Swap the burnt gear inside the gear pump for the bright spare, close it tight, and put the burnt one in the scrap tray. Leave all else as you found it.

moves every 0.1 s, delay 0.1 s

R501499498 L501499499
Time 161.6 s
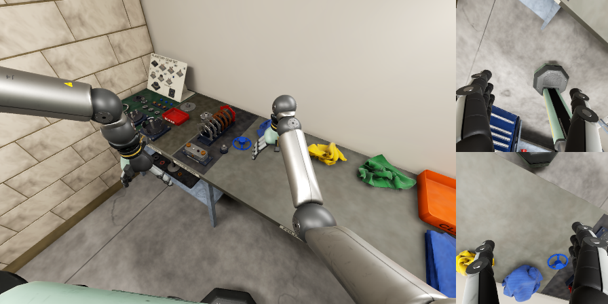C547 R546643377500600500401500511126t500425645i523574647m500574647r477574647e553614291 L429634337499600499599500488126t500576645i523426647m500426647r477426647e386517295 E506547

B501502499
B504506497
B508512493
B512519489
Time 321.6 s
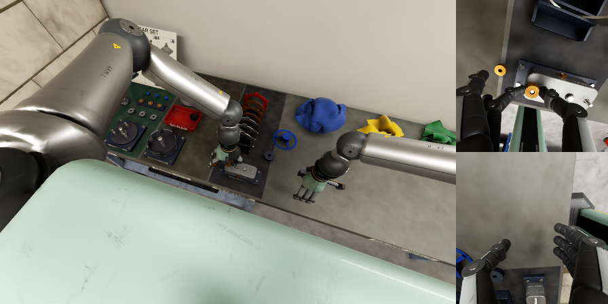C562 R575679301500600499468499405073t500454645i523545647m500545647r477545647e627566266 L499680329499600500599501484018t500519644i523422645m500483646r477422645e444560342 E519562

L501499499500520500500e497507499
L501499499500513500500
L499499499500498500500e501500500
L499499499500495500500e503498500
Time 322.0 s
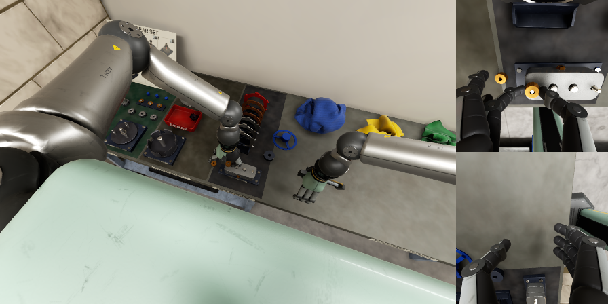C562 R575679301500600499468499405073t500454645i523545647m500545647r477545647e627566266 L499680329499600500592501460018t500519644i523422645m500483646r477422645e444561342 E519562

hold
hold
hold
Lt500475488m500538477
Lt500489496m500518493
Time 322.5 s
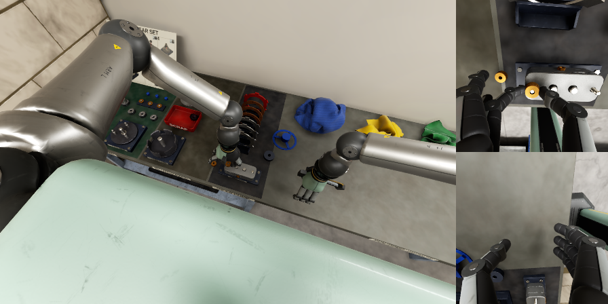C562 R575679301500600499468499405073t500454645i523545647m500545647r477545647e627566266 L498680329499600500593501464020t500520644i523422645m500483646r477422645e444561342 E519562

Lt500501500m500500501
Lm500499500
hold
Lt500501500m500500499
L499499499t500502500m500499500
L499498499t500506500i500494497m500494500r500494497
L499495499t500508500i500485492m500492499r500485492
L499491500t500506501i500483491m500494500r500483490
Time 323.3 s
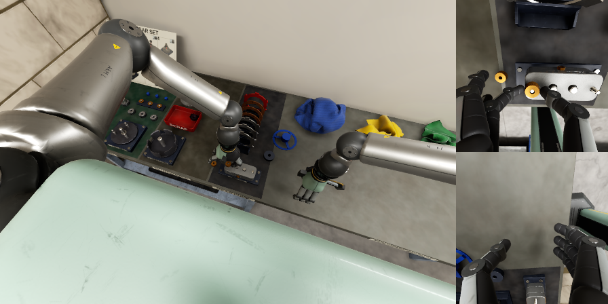C562 R575679301500600499468499405073t500454645i523545647m500545647r477545647e627566266 L498680329499600500593501463029t500524644i523420644m500478647r477420644e443560342 E519562

L498488503500496500500t500502500i500487492m500498500r500484490
L497487507500490500500i500489492r500489491
L494491513500479499500t500499500i500495496r500492494
L491496517500469499500i500492493
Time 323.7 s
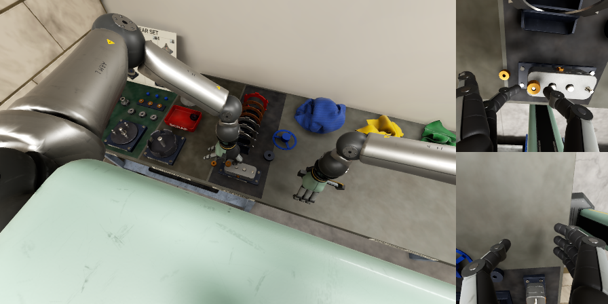C562 R575679301500600499468499405073t500454645i523545647m500545647r477545647e626566266 L498676330499600500595501470037t500528645i523405635m500474646r477401633e441558343 E519562

L488501516500464500500i500496496r500496496
L488503512500464500500i500497497
L487505507500465499500i500497497r500497497
L486506504500464499500i500497498r500498498e484507497
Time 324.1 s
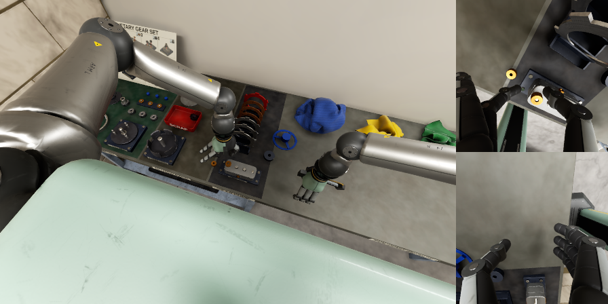C562 R575679301500600499468499405073t500454645i523545647m500545647r477545647e627566266 L493676337500600500597500525036t500527645i523401632m500474646r477401632e432561341 E519562

L484509500500460499500
L483510497500458500500i500497497
L482511494500459500500
L483511492500462499500
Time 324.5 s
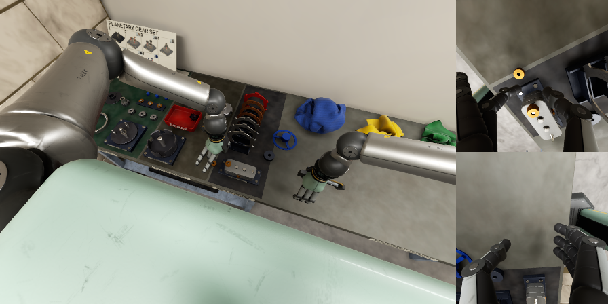C562 R575679301500600499468499405073t500454645i523545647m500545647r477545647e627566266 L487679338500600500571500570036t500527645i523399630m500474646r477401633e426565340 E519562

L487509492500472499500r500497498
L490507494500481500500
L495503496500491500500r500496496
L498500498500497500500
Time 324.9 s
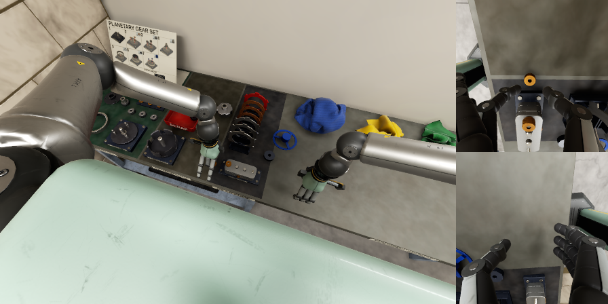C562 R575679301500600499468499405073t500454645i523545647m500545647r477545647e627566266 L482684335501600500535500594036t500527645i523397629m500474646r477400632e420570337 E519562

L500499499r500498498
hold
hold
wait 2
L501506498
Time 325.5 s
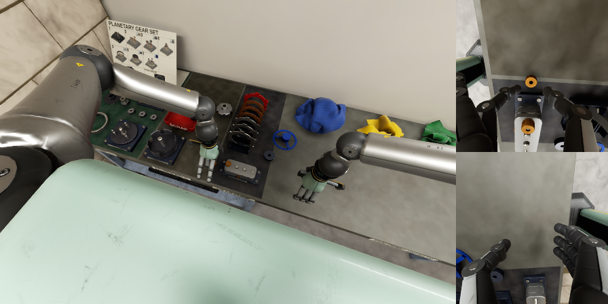C562 R575679301500600499468499405073t500454645i523545647m500545647r477545647e627566266 L481684335501600500532500595036t500527645i523397629m500474646r477397629e419570337 E519562

L501514497500499500500
L500518497
L500516499
L500512500500500500500
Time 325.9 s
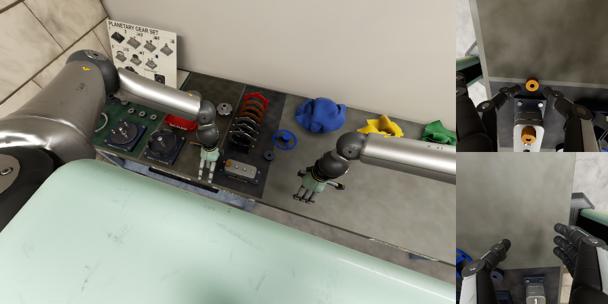C562 R575679301500600499468499405073t500454645i523545647m500545647r477545647e627566266 L481690334500600500532500595036t500527645i523397629m500474646r477397629e421574336 E519562

L500508499e506502501
hold
hold
hold
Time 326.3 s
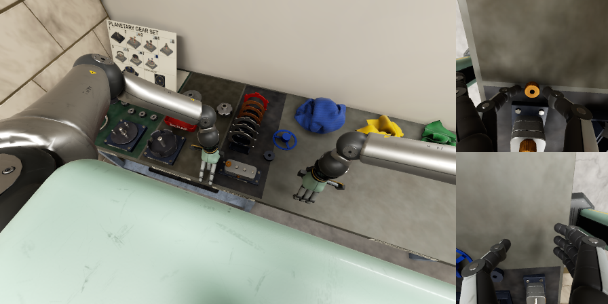C562 R575679301500600499468499405073t500454645i523545647m500545647r477545647e627566266 L481693334500600500532500595036t500527645i523397629m500474646r477397629e423575337 E519562

Lt500497500m500503500
Lt500494500m500507500
Lt500491500m500505500
Lt500496500m500505500
Lt500496500m500505500
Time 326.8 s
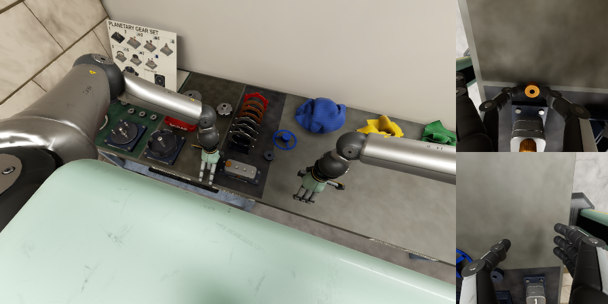C562 R575679301500600499468499405073t500454645i523545647m500545647r477545647e627566266 L481693334500600500532500595026t500523645i523397629m500479646r477397629e422575337 E519562

Lt500499499m500503499
Lt500494498i500504503m500509497r500504503
Lt500490496i500506505m500515494r500506505
L500496499t500489496i500506505m500516494r500506505
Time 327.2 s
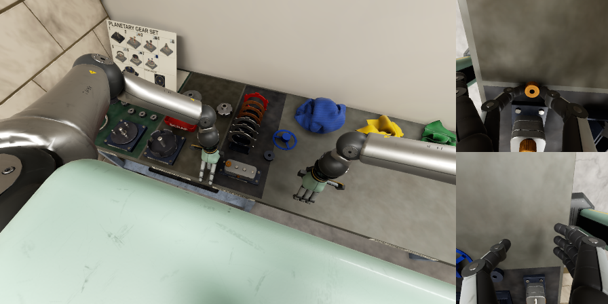C562 R575679301500600499468499405073t500454645i523545647m500545647r477545647e627566266 L481693334500600500532500595021t500520644i523400631m500482646r477400631e422575337 E519562

L500489499t500489496i500506505m500516494r500506505
L503479498500491500500i500506505r500506505
L509470496500476500500i500507505r500507505
L514467494499463500500i500507504r500507504
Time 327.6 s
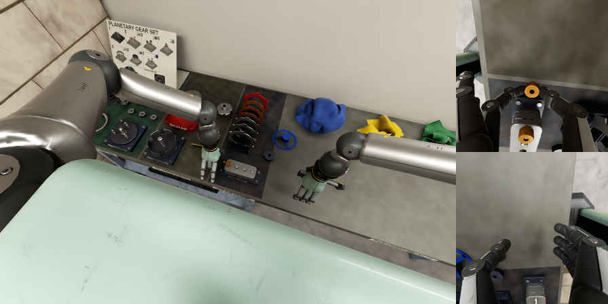C562 R575679301500600499468499405073t500454645i523545647m500545647r477545647e627566266 L483685334501600500516500599020t500520644i523407637m500482646r477407637e421572337 E519562

L515469494499456500500i500507504r500507504
L516473493499453500500i500507504r500507504e510495504
L518476492499453500500i500507504r500507504
L520479492500453500500i500507504r500507504
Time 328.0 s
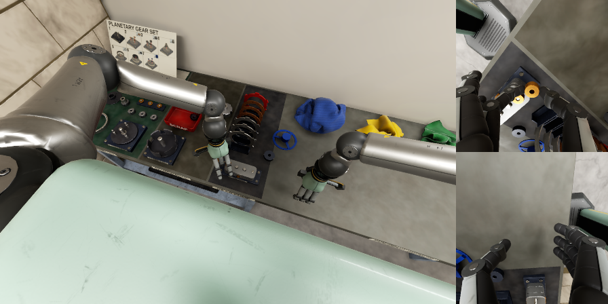C562 R575679301500600499468499405073t500454645i523545647m500545647r477545647e627566266 L490674332501600500458501591020t500520644i523415641m500482646r477415641e423570338 E519562

L521484492500453501500i500506503r500507503e523495506
L523488491499452500500e530486508
L525491491499451500500e530488507
L525495490499452500500e531491505
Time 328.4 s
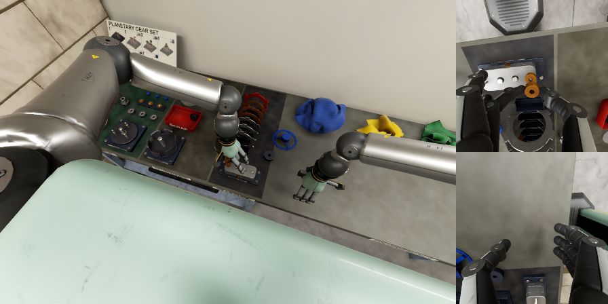C562 R575679301500600499468499405073t500454645i523545647m500545647r477545647e627566266 L501668328500600500406500533020t500520644i523421645m500482646r477423645e435567341 E519562

L525498490499453500500e530499502
L527500490500452500500e530501501
L527502489500452500500e531500500
L528501489500454499500e530503498
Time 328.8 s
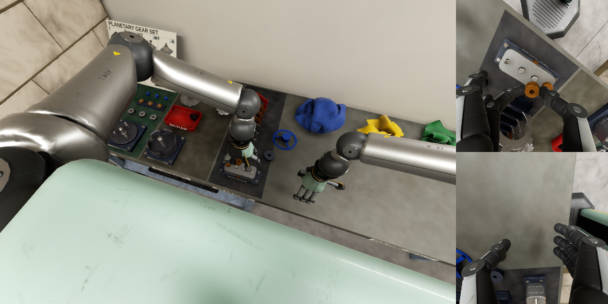C562 R575679301500600499468499405073t500454645i523545647m500545647r477545647e627566266 L511668325500600500404500472020t500520644i523421645m500482646r477423645e445566342 E519562

L530501489500456499500
L527501490500464500500
L520500492500475500500
L512500494500485499500
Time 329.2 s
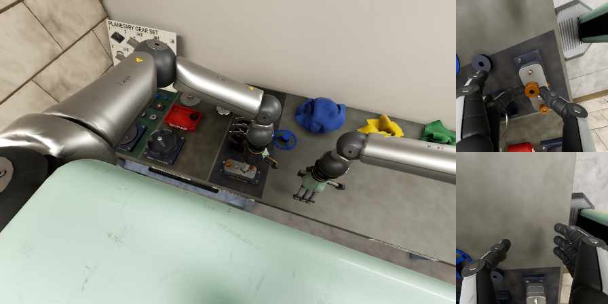C562 R575679301500600499468499405073t500454645i523545647m500545647r477545647e626566266 L523668320500600500438500422020t500520644i523421645m500482646r477423645e459570340 E519562

L505500497500493499500
hold
hold
hold
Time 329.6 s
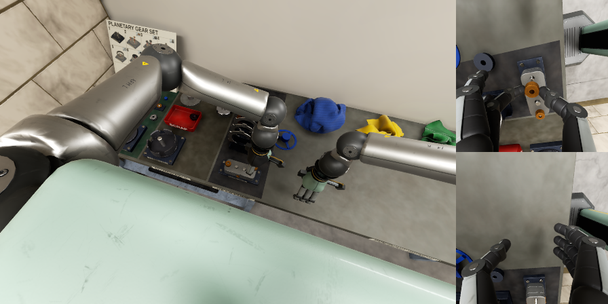C562 R575679301500600499468499405073t500454645i523545647m500545647r477545647e627566266 L525669320500600500443500418020t500520644i523421645m500482646r477423645e460571339 E519562

hold
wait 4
L497499500
hold
hold
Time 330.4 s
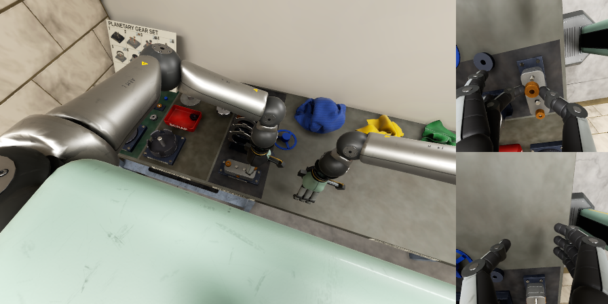C562 R575679301500600499468499405073t500454645i523545647m500545647r477545647e626566266 L525669320500600500443500418020t500520644i523421645m500482646r477423645e460571339 E519562

hold
L499506499500504500500
L498514500500507500500
L498517500500505500500
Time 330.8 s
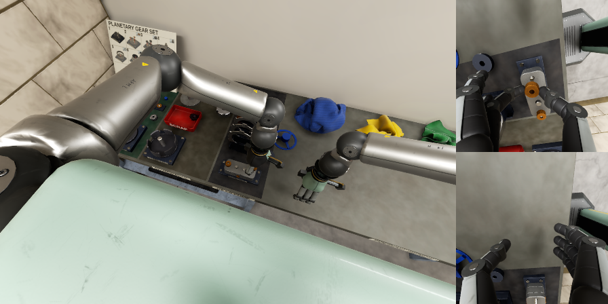C562 R575679301500600499468499405073t500454645i523545647m500545647r477545647e626566266 L525671320500600500439500420020t500520644i523421645m500482646r477423645e460571339 E519562

L499515500500502500500
L499512499
L499508499
L499505499
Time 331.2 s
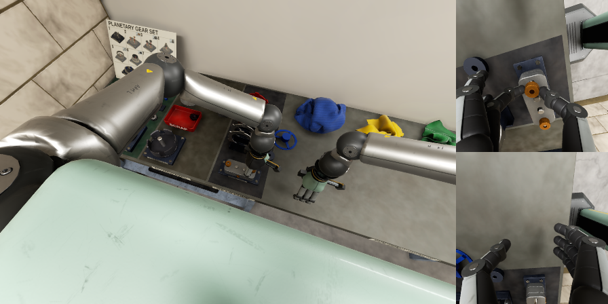C562 R575679301500600499468499405073t500454645i523545647m500545647r477545647e626566266 L525677320500600499437500422020t500520644i523421645m500482646r477423645e460575338 E519562

L498505499
hold
hold
hold
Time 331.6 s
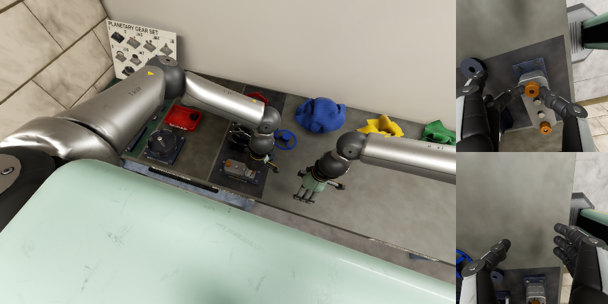C562 R575679301500600499468499405073t500454645i523545647m500545647r477545647e626566266 L524679320500600500437500422020t500519644i523421645m500482646r477423645e460576338 E519562

L498499499500512500500t500491498i500501500m500515495
L499499499501525500500t500492498m500514495e506492501
L499499499501538500500t500493498m500513495
L498499500500547500500e507483503
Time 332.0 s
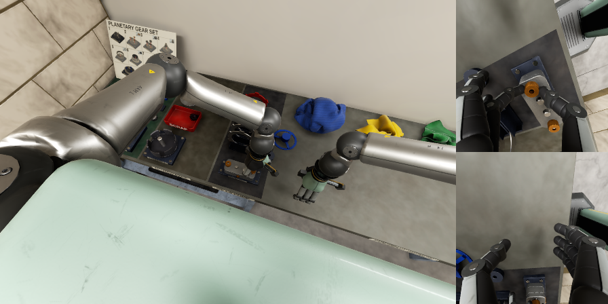C562 R575679301500600499468499405073t500454645i523545647m500545647r477545647e626566266 L525679320500600500420500440020t500519644i523423645m500482646r477423645e461575338 E519562

L498499499500551500500m500512496
L498499499501553500500t500494498
L498499499500553500500m500512496
L498499499500552500500e512484500
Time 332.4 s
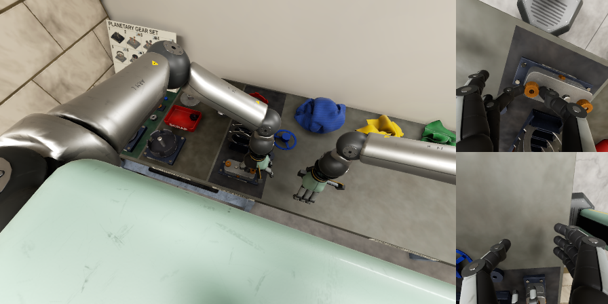C562 R575679301500600499468499405073t500454645i523545647m500545647r477545647e626566266 L524679320500600500401500512021t500519644i523423645m500481646r477423645e464569339 E519562

L498499499500551500500
L498499499501552500500
L498499499501552500500e514484498
L498499499500551500500e507492499
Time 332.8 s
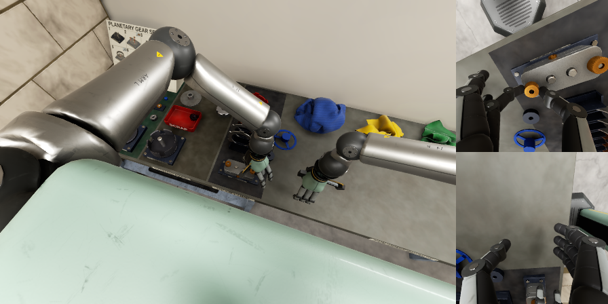C562 R575679301500600499468499405073t500454645i523545647m500545647r477545647e626566266 L525679320500600500445500584021t500520644i523423645m500481646r477423645e470560339 E519562

L498499499500551500500
L498499498500552500500e503501499
L498499498501552500500e503501499
L498500499501552500500e499503500
